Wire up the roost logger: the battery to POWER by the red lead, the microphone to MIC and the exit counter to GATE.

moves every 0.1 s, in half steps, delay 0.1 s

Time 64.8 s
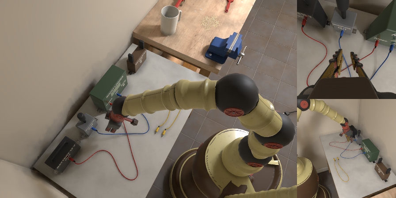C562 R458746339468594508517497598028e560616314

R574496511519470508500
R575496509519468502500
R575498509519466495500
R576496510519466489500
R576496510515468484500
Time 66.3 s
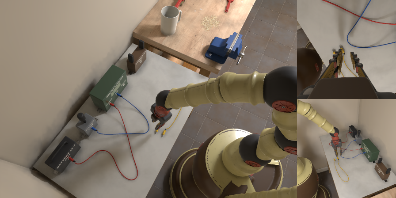C562 R513753346493600504434493575028e584608313

R513512500498478490500
R508504499499486494500
hold
hold
hold
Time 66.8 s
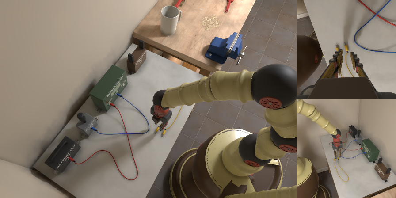C562 R516757345501600500422501562028e579610316

R502514501
R504530501499500502500
R506542499
R506542499
R506532499
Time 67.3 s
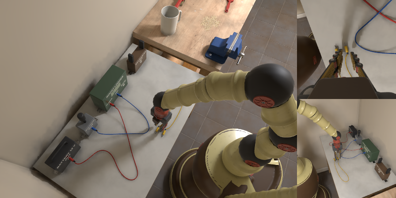C562 R517762346501600500422501562028e575612318

R503518500
R503506500
hold
R503504500500500500490
R503504500500500500490
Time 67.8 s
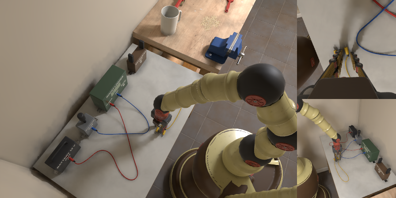C562 R517767346500600500422500562028e573614319

R503504500500500500490
hold
hold
R503504500500500500474
hold
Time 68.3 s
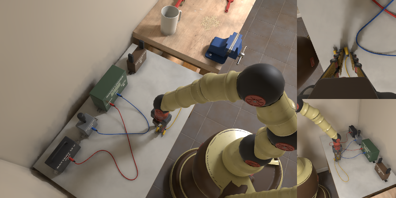C562 R517767346500600500422500562020e572614319

hold
hold
hold
hold
hold
